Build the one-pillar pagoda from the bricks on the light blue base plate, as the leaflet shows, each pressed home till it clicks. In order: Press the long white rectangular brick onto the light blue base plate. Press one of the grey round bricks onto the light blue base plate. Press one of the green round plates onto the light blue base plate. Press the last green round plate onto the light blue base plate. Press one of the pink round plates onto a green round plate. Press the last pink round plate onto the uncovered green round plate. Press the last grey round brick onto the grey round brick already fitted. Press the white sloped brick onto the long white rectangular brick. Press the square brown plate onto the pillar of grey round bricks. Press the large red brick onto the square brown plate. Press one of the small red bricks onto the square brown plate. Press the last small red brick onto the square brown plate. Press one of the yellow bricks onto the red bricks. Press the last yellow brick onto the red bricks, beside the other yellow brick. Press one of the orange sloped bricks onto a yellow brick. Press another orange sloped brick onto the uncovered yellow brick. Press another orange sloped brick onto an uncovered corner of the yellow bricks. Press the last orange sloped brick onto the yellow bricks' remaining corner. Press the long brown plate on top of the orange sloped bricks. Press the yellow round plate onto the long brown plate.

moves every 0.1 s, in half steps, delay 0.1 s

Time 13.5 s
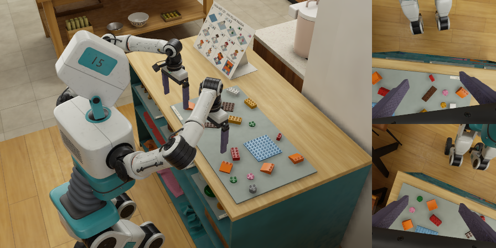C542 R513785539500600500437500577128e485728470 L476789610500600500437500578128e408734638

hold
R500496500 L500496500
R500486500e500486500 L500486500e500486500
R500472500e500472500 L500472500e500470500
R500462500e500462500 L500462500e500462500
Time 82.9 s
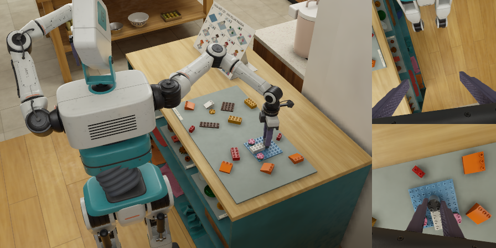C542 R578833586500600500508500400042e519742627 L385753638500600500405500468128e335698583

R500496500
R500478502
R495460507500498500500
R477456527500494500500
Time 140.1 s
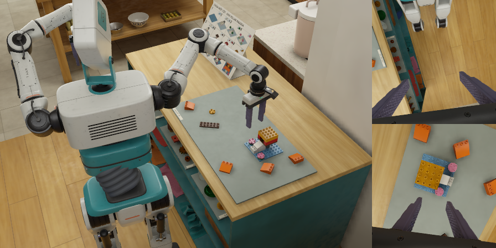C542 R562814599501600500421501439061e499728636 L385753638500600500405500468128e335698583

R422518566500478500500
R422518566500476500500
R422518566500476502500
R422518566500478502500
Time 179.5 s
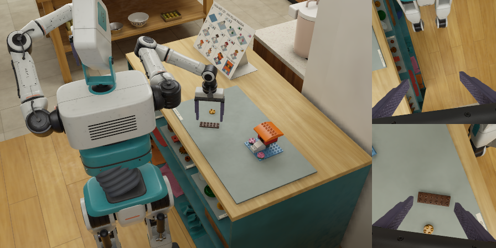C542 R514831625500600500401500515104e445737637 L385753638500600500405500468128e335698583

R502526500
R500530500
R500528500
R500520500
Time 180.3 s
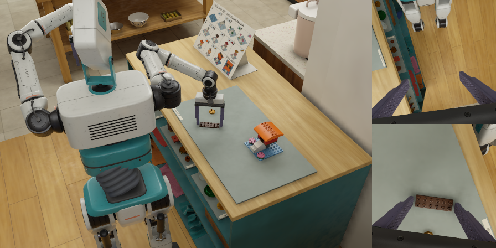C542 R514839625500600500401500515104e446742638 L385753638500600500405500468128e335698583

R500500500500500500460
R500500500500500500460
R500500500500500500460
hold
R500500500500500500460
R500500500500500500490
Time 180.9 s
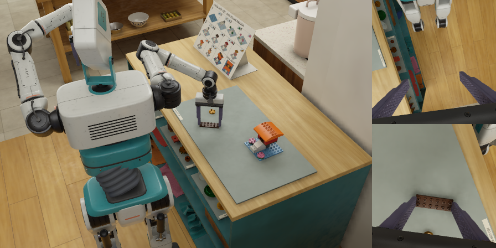C542 R514839625500600500401500515089e446742638 L385753638500600500405500468128e335698583

R502496500500500500490
R511484494500504500490
R522468487500510500500
R540456475500518502500
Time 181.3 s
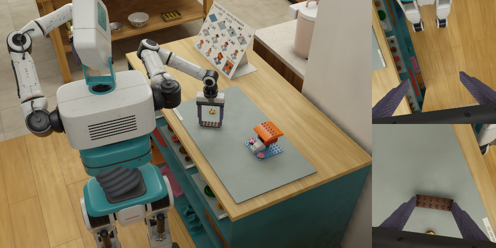C542 R516837624500600500401500517088e447741638 L385753638500600500405500468128e335698583

R560450465500524500500
R571448458500530500500
R574444456500532500500
R574442456500532500500
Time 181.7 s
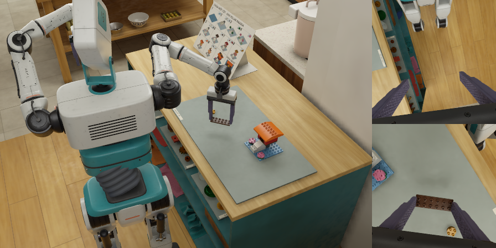C542 R530825616500600500407499537088e460736641 L385753638500600500405500468128e335698583

R574444456500532500500
R576444455498532498500
R576444455498532498500
R574442456500532500500
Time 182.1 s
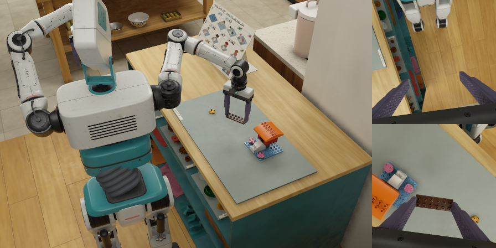C542 R549811605500600500421500561088e484731640 L385753638500600500405500468128e335698583

R574442456500532500500
R576444455500532498500
R576446455500532498500
R576448455500532500500
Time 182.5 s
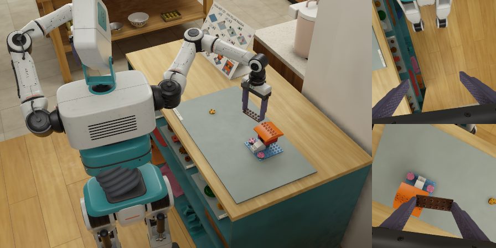C542 R566798595499600500439500579088e502728634 L385753638500600500405500468128e335698583

R575460458500532500500
R557508468500524498500
R535556480502514498500
R517570492
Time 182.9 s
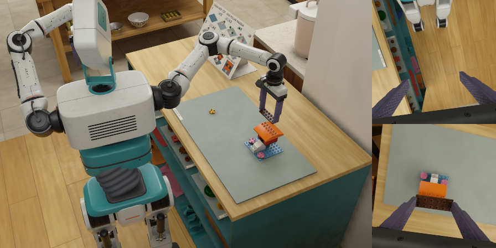C542 R577797587499600500453500589088e514728628 L385753638500600500405500468128e335698583

R504564499500502498500
R498548500
R498530500
R500514500
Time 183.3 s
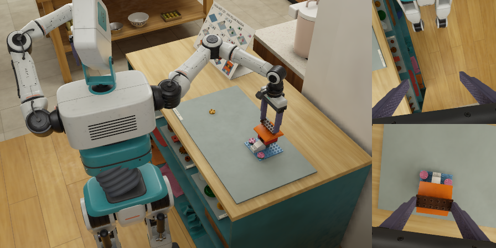C542 R579810587500600500455500589088e516732627 L385753638500600500405500468128e335698583

hold
R500500500
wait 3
R502502502
R502504502
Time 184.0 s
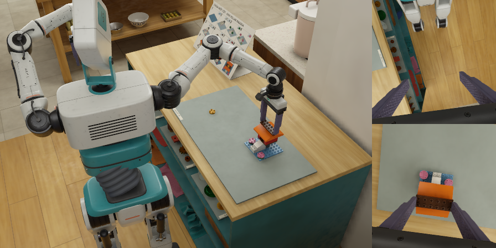C542 R579810587500600500455500589088e516732627 L385753638500600500405500468128e335698583

R500508500
R500516500
R498524500
R498536500
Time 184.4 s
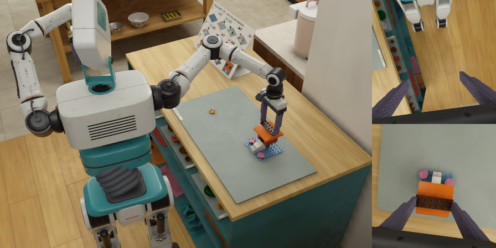C542 R579811587500600500455500589088e517732627 L385753638500600500405500468128e335698583

R498546500
R498546500499500504500
hold
hold
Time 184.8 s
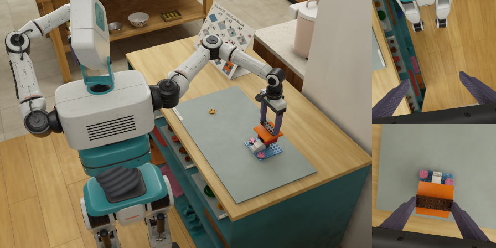C542 R579811587500600500455500589088e517732627 L384754638500600500405500468128e335698583

hold
R498524500
R498506500500500502500
R498498500500500500500
R498496500
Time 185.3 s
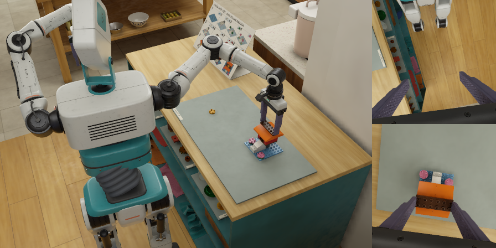C542 R579811587500600500455500589088e516732628 L386754638500600500405500468128e335698583

hold
R500498500
hold
hold
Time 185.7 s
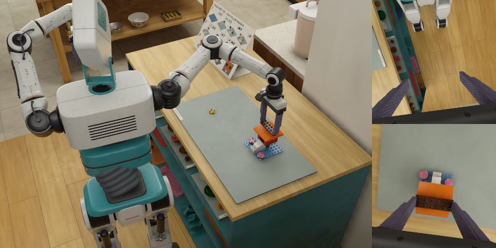C542 R579811587500600500455500589088e516732628 L385753638500600500405500468128e335698583

hold
hold
R500504500
R500508500
R500514500
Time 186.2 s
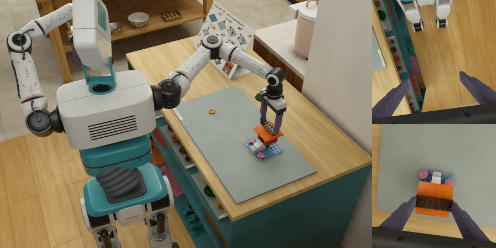C542 R579811587500600500455500589088e516732628 L385753638500600500405500468128e335698583

R498522500500502502500
R498532500
R498542500
R498542500
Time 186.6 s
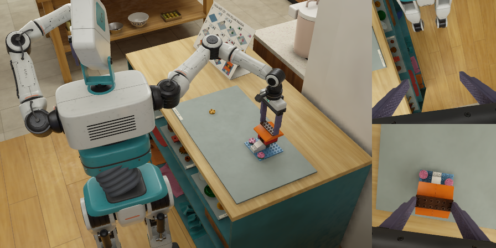C542 R579812587501600500455500589088e517732627 L385753638500600500405500468128e335698583

hold
hold
R500520500500500502500
R500504500500500500511
R500500500
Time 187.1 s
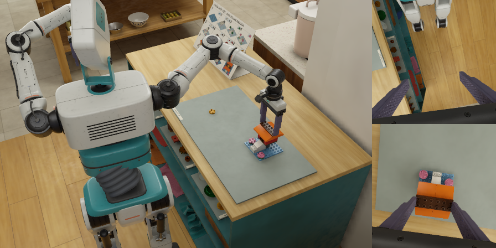C542 R579812587501600501455500589088e517732627 L385754638500600500405500468128e335698583

hold
hold
hold
hold
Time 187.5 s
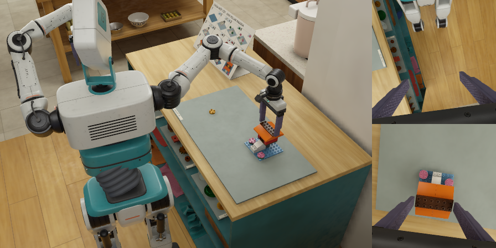C542 R579812587501600500455500589099e516732628 L385753638500600500405500468128e335698583

R500496500
R500480500
R497460503498500502460
R486446513498498502460
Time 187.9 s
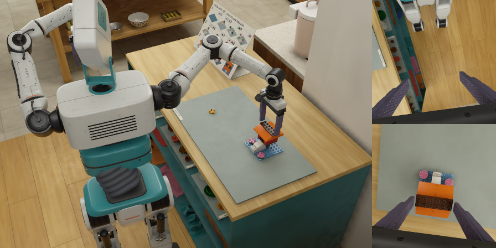C542 R579809587501600500455500589099e516731628 L385753638500600500405500468128e335698583

R475444526500494500460
R457474546500488500460
R440510564500482500472
R433532569500480502500
